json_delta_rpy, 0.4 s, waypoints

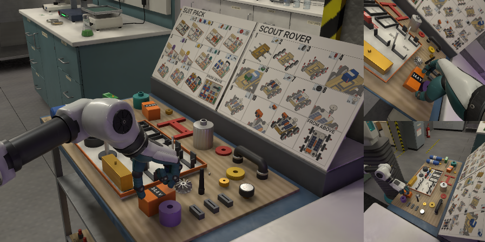R 463 -509 57, 0 0 -100, 97 -22 0, 56, tips 15 12 125, 23 82 125, 6 83 125, -10 40 66, -22 39 59. Base. Camera -66 -978 535, 73 54 -42, 60 -80 0

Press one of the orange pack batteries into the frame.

{"arm": {"position": {"x": 10.7, "y": 7.8, "z": 3.0}, "rotation": {"roll": 0.1, "pitch": 0.0, "yaw": -2.9}, "grip": 0.89, "thumb": {"thumb_x": -0.2, "thumb_y": -15.7, "thumb_z": -0.3}, "index": {"index_x": 0.0, "index_y": 16.1, "index_z": 0.0}, "middle": {"middle_x": 0.0, "middle_y": 15.2, "middle_z": 0.0}, "ring": {"ring_x": -0.1, "ring_y": 0.0, "ring_z": 0.1}, "little": {"little_x": 0.3, "little_y": 0.1, "little_z": 0.1}}, "base": {"forward": -0.2, "left": -0.1, "turn_left": 0.0}}
